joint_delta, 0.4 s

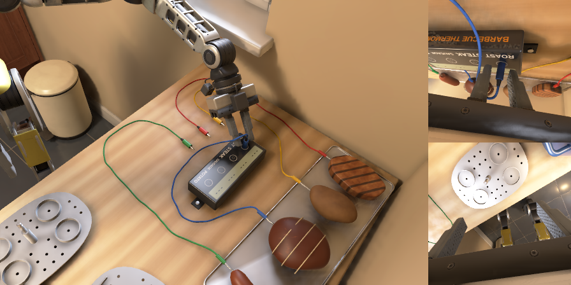R joints 105 -4 -87 63 -77 98 -112, 459 76 210, 0 0 -100, 0 -100 0, 110. L joints 32 85 -42 73 102 -39 -21, 494 604 60, 67 1 -74, -1 100 0, 26. Torso joints 384. Base. Camera 885 253 718, -50 34 -80, 49 87 6

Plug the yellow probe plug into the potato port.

R500501500502500500501500 L488531499523528505496500 B500500500
